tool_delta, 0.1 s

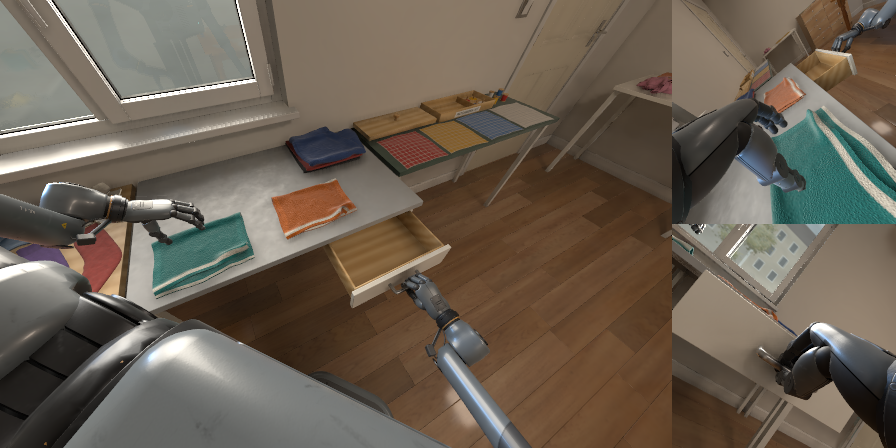R 231 695 312, -32 69 64, -30 -72 63, 0, tips 16 39 121, 24 52 123, 6 49 124, -13 56 121. L -433 504 390, 19 98 8, -86 20 -47, 80, tips 17 1 124, 28 -94 125, 6 -95 125, -17 -95 121. Base. Head 22 50. Camera 1371, 0 77 64, 100 0 0

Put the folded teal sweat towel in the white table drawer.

R501496489499500500500t506532483i498481489m500489493r500495498 L502501499500500500500t500500500i500499500m500500500r500500500 B500500500 E499500
